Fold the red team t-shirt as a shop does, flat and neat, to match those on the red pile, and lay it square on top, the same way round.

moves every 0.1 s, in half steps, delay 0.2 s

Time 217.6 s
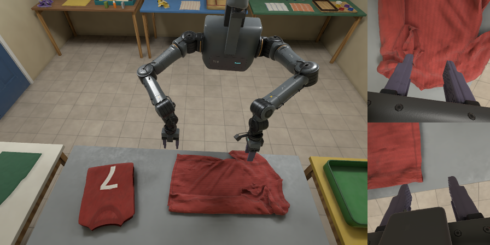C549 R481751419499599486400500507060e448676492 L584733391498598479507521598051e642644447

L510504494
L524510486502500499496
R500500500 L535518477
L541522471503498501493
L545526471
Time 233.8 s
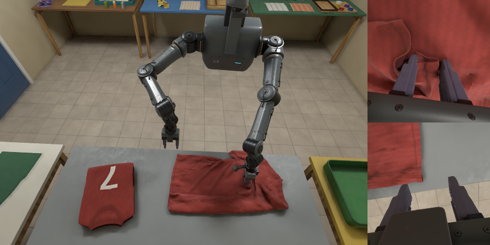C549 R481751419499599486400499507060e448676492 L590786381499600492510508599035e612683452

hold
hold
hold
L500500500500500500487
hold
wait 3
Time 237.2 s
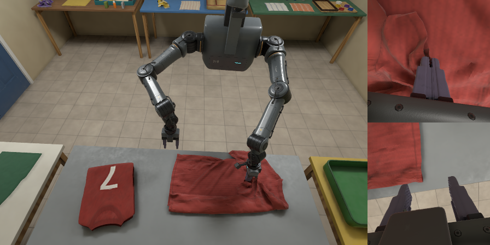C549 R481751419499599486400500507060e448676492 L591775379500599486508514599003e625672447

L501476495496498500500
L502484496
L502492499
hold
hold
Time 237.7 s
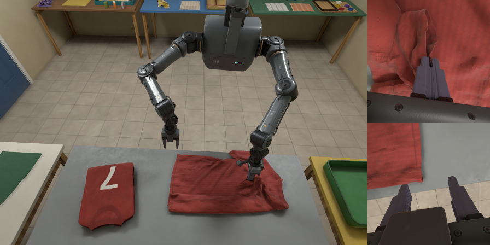C549 R481751419499599486400500507060e448676492 L592769377499598482507518598003e628668446

hold
hold
L502492492495500503500
L502480485492502507500
L506466475488504512500
L507460468485504514500
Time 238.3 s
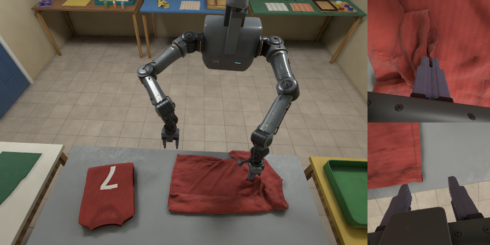C549 R481751419499599486400500507060e448676492 L592767376497598480507520598003e631666446

L506458466485504514500
L505458465483504515500
L506460464483504515500
L506462464482506513500
L504462460482506513500
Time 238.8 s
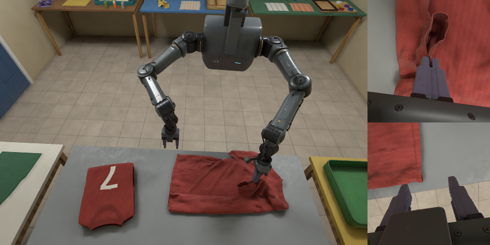C549 R481751419499599486400500507060e448676492 L594755366483593466507536593003e645661447

L503464461483504515500
L503468461485504514500
L504472460485504514500
L505472457482502513500
L505472457481500511500
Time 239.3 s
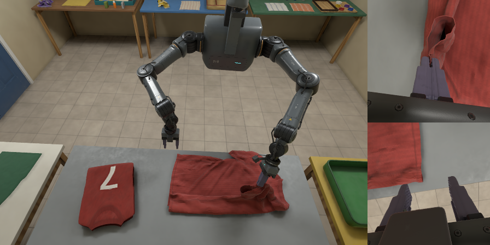C549 R481751419499599486400500507060e448676492 L594746355470583454506550586003e652661448

L504472456481500511500
L503474454481498511500
L503476454481498511500
L504476451481498511500
L503476450481498511500
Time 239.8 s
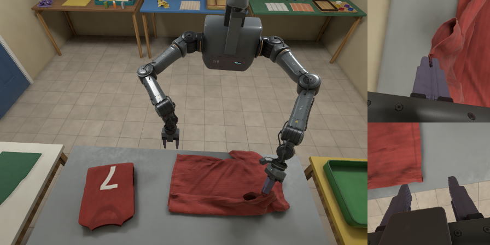C549 R481751419499599486400499507060e448676492 L595738343461570440499565576003e654664449

L503478450484498512500
L500480449484498512500
L500480449481498511500
L501486458484498507500
L501492471490498506500
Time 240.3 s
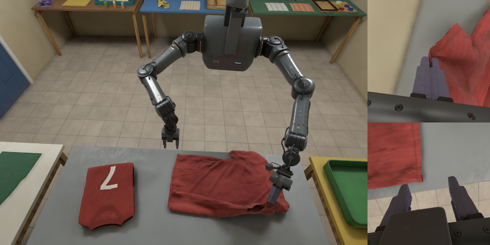C549 R481751419498599486400499507060e448676492 L596732329455555429490576565003e647670448

L501496486493500504500
hold
L502498499
L502498499
hold
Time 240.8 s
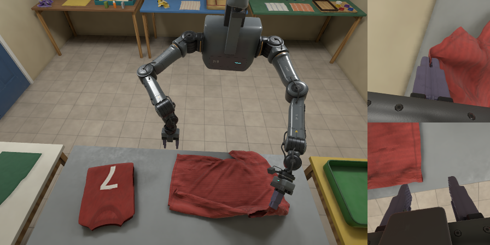C549 R481751419499599486400500507060e448676492 L596731325454549426488579560003e643673448

hold
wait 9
L491510501499502498500
L483522503497506495500
L482526509496510493500
L487522517495512491500
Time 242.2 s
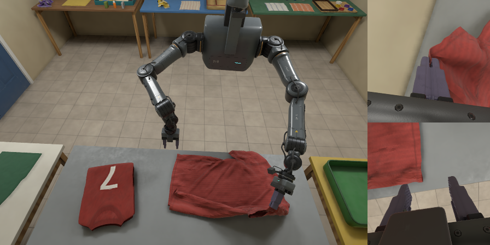C549 R481751419499599486400500507060e448676492 L595733325454550427490579560003e640675448

L494516534495514491500
L499508549495514491500
L501510553496514493500
L500514547498514492500
L498522540498512492500
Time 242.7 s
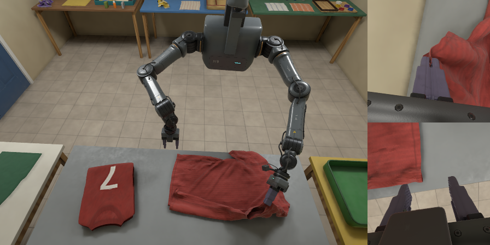C549 R481751419499599486400500507060e448676492 L593737334449550430503582557003e652672450

L501528537498510492500
L503534536499512494500
L503536536499512494500
L503538536498512492500
L503542533499510491500
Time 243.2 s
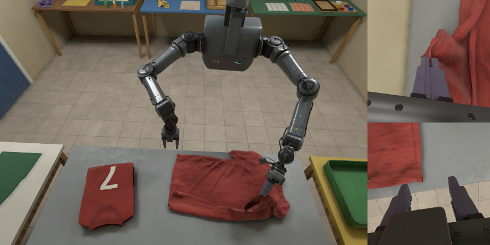C549 R481751419499599486400500507060e448676492 L593745345445553435515583554003e659672452

L502542534499510491500
L500540535498512492500
L503538536498512492500
L504534537498510492500
L504534537498510492500
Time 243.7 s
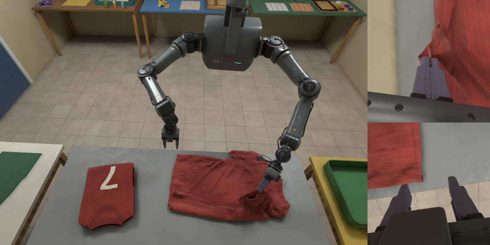C549 R481751419499599486400500507060e448676492 L594756355443556440527582550003e662675453

L502534538499510494500
L502532538499510494500
L504532537498512492500
L503532536498512492500
L501534537499510494500
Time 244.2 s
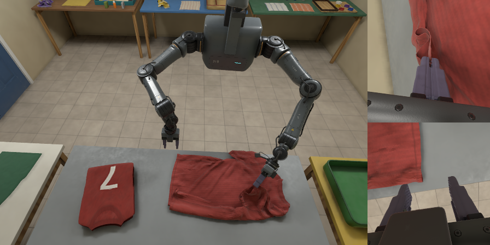C549 R481751419499599486400500507060e448676492 L594765365441559444537581546003e666676455

L500534535499510494500
L501536532499510491500
L502538531504508491500
L501540530507508491500
L501534525505506492500
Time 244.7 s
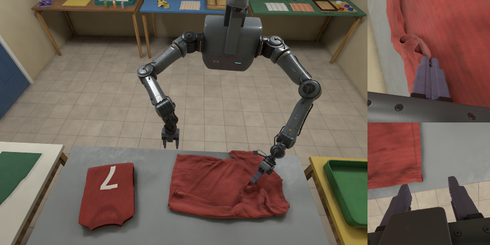C549 R481751419499599486400500507060e448676492 L595775375440562450547578541003e664676454

L500524516504502495500
L501514509
hold
hold
hold
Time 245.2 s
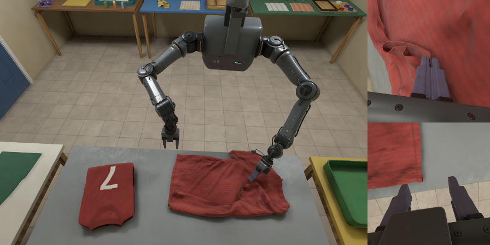C549 R481751419499599486400499507060e448676492 L595782380442567454552574542003e662677454

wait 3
R504500484497500499500e505492492
R508502467493500500496e510484485
R512502449487500501500e512478481
R514504438484500500494e517486481
R515508435482500501500e521500481 L500500500
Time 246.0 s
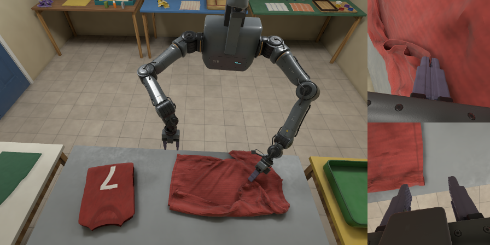C549 R482751414499598482400500507060e450673489 L595782380442567454552574542003e662677454

R513512436482500501500
R513514439482500501497
R512516442481500500495
R510518447481500500500
R510520450482500501500
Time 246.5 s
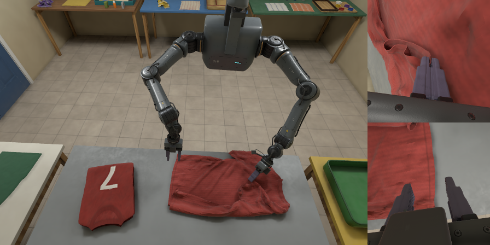C549 R486754396498594467400500507049e456675484 L595782379442567454552574542003e662677454

R510522450482500501500
R506526452480500502495
R507526456480500502500
R504526460482500501500
R504528460481500500500
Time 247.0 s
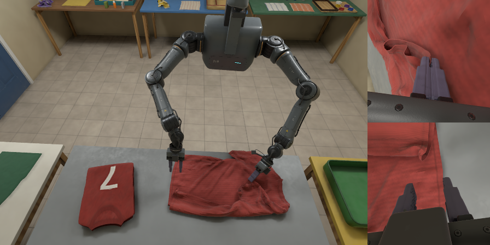C549 R488760382496587451400500507044e461681482 L595782379442567454552574542003e662677454

R504528463481500500496
R500530469484500500500e516516495
R501530471487500501500e521516492
R500534472
R500542477
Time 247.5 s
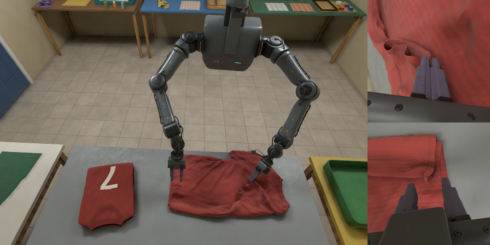C549 R488768372496578438400500507040e466687481 L595782380442567454552574542003e662677454

R499546479
R499550482
R500544488
R499530491
R498516497
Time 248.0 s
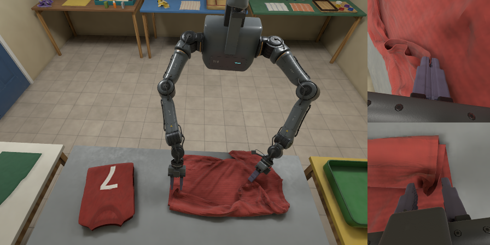C549 R488780366496577436400500507040e480694477 L595782379442567454552574542003e662677454

hold
hold
hold
R502500499500500500485
hold
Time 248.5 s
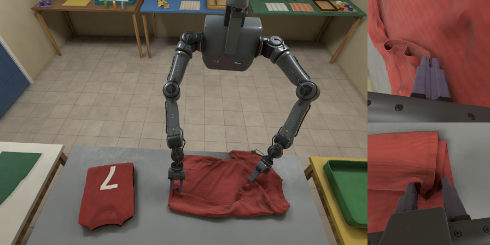C549 R488783365496577436400500507040e483695476 L595782379442567454552574542003e662677454

hold
hold
hold
hold
R500500500500500500490
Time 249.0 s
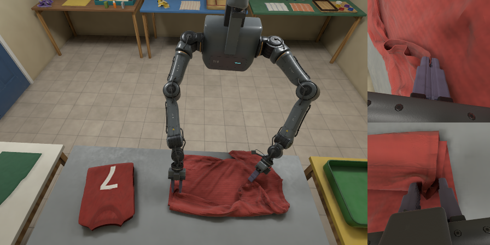C549 R488783365496577436400500507025e483695476 L595782379442567454552574542003e662677454

R500500500500500500490
R500500500500500500496
hold
hold
hold
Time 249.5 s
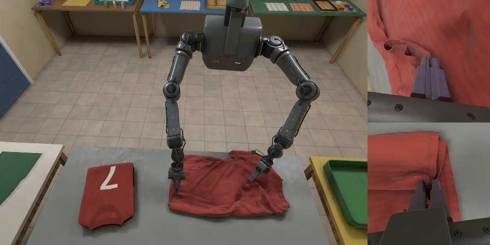C549 R488783365496577436400500507011e483695476 L595782379442567454552574542003e662677454

R500500500500500500494
R500500500500500500494
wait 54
R497494499 L500496500
R495488499497500499500 L503494501
R491480496 L504490502503498501500
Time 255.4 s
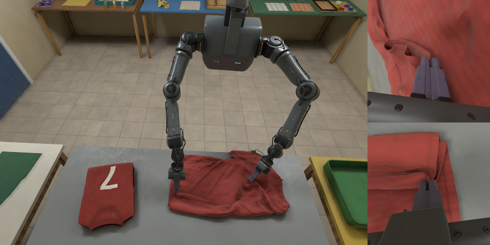C549 R488783365496577436400500507003e483694476 L595781379442567454552574542003e662677454

R489478497 L505490504503496501500
R490478494498498501500 L507490503501494502500
R488482495496498500500 L507490503502494503500
R485488498 L507492503504496502500e504488500
R485492498 L506496506503496501500
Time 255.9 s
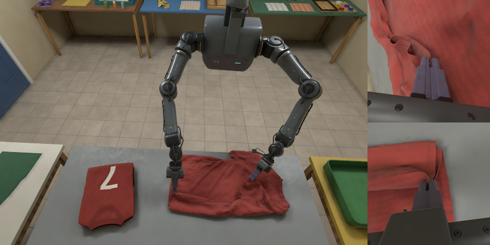C549 R485777364496575434400500506003e477692477 L597779380442567453549574545003e665675454

R484494496497500499500 L506498506
R483496499496500500500 L508500505501498502500
R482500501 L507502508
R481502500498500501500 L505504509
R480504498496500500500 L505504509
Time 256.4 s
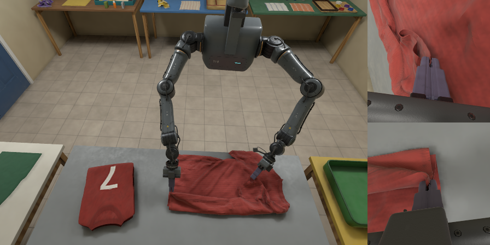C549 R481776363496574432400500506003e475692478 L599778382443567453547574548003e667673455

R478504499 L505506509
R481506500 L505506509
R487504498498500501500 L506506506
R495502499
hold
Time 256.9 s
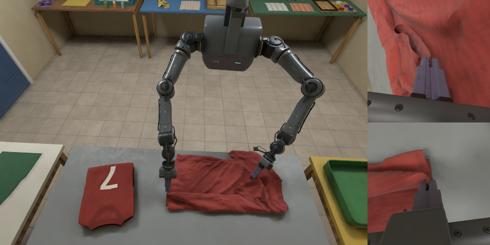C549 R476777363496572431400500506003e474693479 L600780384443567452547574548003e668674456

hold
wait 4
R500502500
R503506498 L499502498
R505510497502502499500 L498506497
R508510493 L498506497502498499500
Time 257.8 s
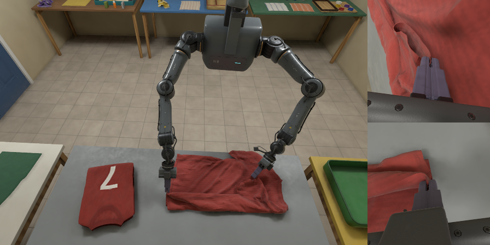C549 R475778363496572431400500506003e475694479 L600780384443567452547574548003e668674456

R508512493503500501500 L498506497
R508512493503500501500 L498506497
R508512493 L498506497
R507514496503502501500 L498506497
R505518501 L500504496
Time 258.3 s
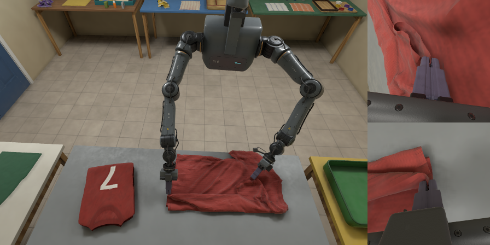C549 R477781361495573432400500507003e485695475 L600782383443567453547574549003e666676455

R504510500502500499500 L501502497
R501500497e536504497 L500502500
R497494495e533500497
hold
R502500499
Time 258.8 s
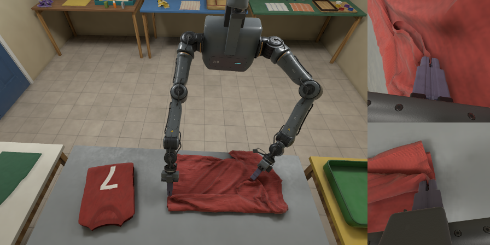C549 R478783361495574433400500507003e496696473 L599783383443567453547574549003e666676455

hold
hold
hold
R500500500500500500525 L500500500500500500521
hold
hold
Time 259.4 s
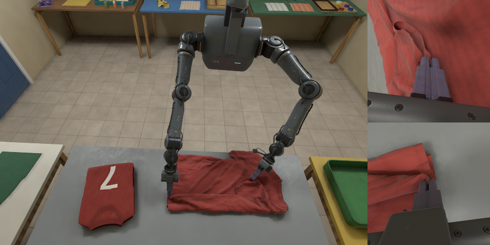C549 R479783360495574433400500507003e497696473 L600783382443567452547574549003e666676455

hold
hold
hold
hold
hold
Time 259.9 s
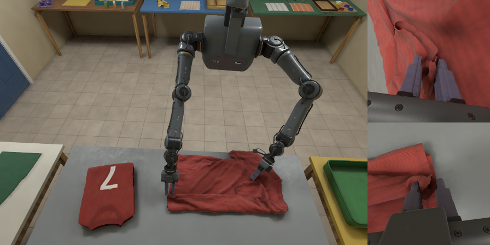C549 R478783360495574433400500507028e496696473 L599783382443567452547574549024e666676455

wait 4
R498500508502500499500e442480504 L506490506
R499482510500500500500e397462507 L512482509
R497458511e398458512 L514474512
R504450519 L521462520
R506448529503496501503 L532456527502500499503
R507458535508488505500 L533460532507498503500
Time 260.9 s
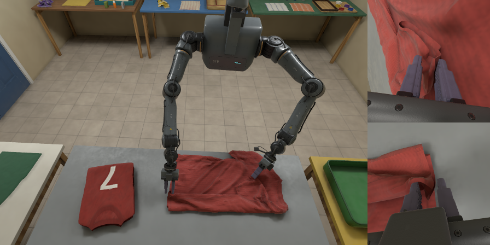C549 R478777363495574433400500508028e475688476 L602778385443567452547574549024e671670457

R504470537511482510507 L527464530512496509505
R504476537513478513500 L525466527515496510500e546480531
R505478539515476514503 L525468527515498510500e545490533
R505480539515476514500 L523468526515498510500e545494536
R504480537514476512503e483462503 L523470526515496510505e539494535
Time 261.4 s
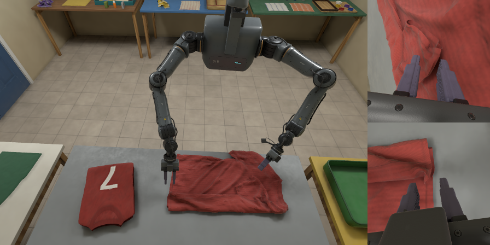C549 R479767373498579439401492493038e461677480 L610767393441568457541571557029e685663465

R505484539515476514500 L522474524515496510500
R504484537515476514503 L522476524515496510500
R505490539514476512500 L520478525515496510500
R504488537514478512504 L518482526517498509505
R504492537515478514500 L518486526515498510500e523502526
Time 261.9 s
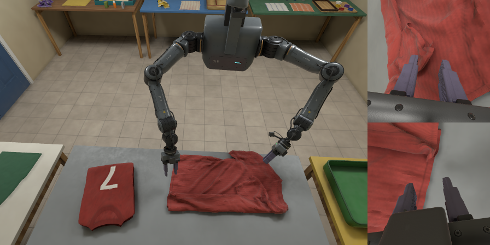C549 R481762384500587450407481468044e457668482 L617759400436568465533566568034e694660473

R505494536515476514503 L518488526515496510500e524506528
R505498539514476512500 L517494532517496509500e522508529
R502500538513476511500 L516496530517496509500e519506528
R504500535510474508500 L517500532520494509500e516504523
R505504536511472507503 L514500531521492508503
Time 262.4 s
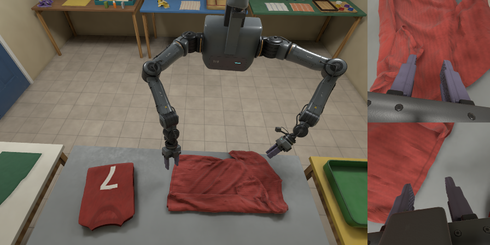C549 R482761394498593462419476446051e456662482 L622756408431567473525557578039e700661481

R505504536511472507500 L514502536522492506500
R506500534510472506500 L515500533520494507500
R507504535510472506500 L515502533520494507500
R507506535510472506504 L514504536522492506500
R507508535510472506500e500486500 L514506538522492506500
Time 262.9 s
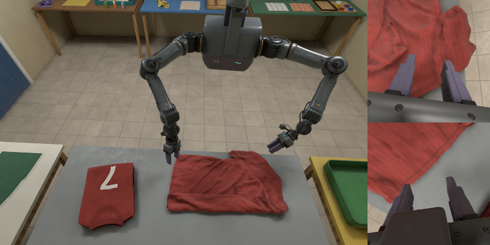C549 R484761404501596472439478424054e454660483 L626756417428567481515541590042e703662486

R505508536510472506500 L513506537520492507500
R507508535510472506500 L511508538520494507500
R506510534510472506504 L512510539520494507500
R507512535510472506500 L512512539521494508500
R507514535510472506500 L512514539522492506503e509514518
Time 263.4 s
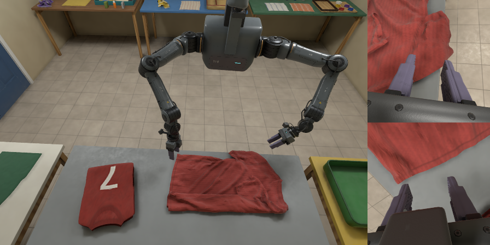C549 R485763414502598482463484409062e454657483 L630758428425566490507523597042e706662491

R506516534511472507500 L510516541522492506500
R505518532510474506500 L507518540520494507500
R505514525508480505500 L506514529515494505500
R503510517505486504503 L504510519509496504500
R502504508 L502506511
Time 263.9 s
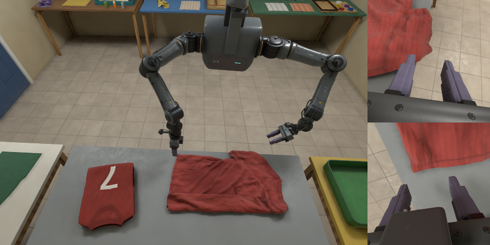C549 R487768424500600491489492401062e456657482 L633762438422563497499504600045e708665495

R501502502
L500500500
hold
hold
hold
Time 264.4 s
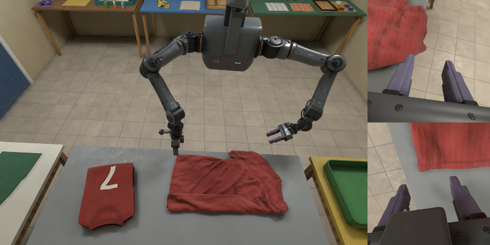C549 R488769425499600493493493400065e456657482 L633763440421562498498501600045e708665496

L498510501501498502500
L497520502500494504500
L496532505500490507500
L495540508499488510500
L495544508497488511500
L494544506497488511500
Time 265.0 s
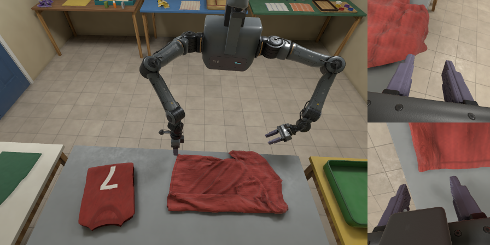C549 R488769425499600493493493401065e456657482 L632769441419558494493500600045e707669495

L494544506499486510500
L494544506499486510500
L494544506497486511500
L494544506497488511500
L495544508499488510500
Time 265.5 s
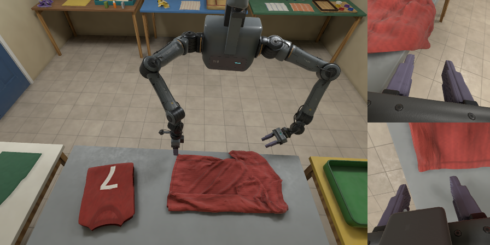C549 R488769425499600493493493401065e456657482 L631781443415550483480500598045e704679493

L495542508498488508500
L496534505498488508500
L498524504499492505500
L501512502499496503500
L500504500
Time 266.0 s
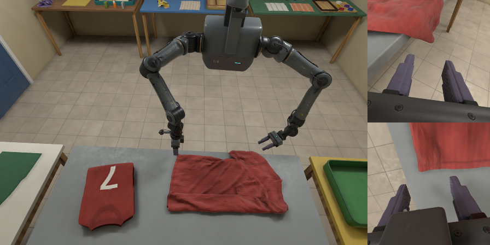C549 R488769425499600493493493401065e456657482 L629792445413542473470500595045e700690493

hold
hold
R502502499 L496502500503498505500
R504506500502500499497 L490504499508496509500
R504512500 L483508499511494514500
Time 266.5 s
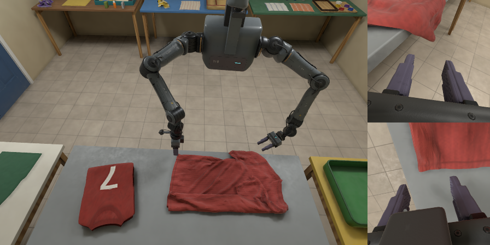C549 R488769425499600493493493401065e456657482 L629793445413540472468498595045e699692493

R506514499 L477510497513494518500
R506514499 L477510500515492521500
R508514498 L477510497515492521500
R508516498 L477510497517492520500
R508516498502500499496 L476510495517492520497
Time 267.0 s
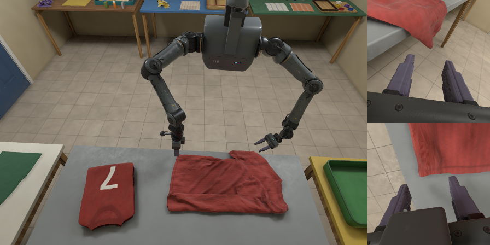C549 R490772425500600494493494400062e458660480 L623796444409528471464480591045e694702495

R506514499e513504487 L477510497514492520500
R506514499 L477510497514492520500
R508514498 L479510496515492521500
R509514499 L479510496514492520500
R506510499503500501500 L483510499512494516500
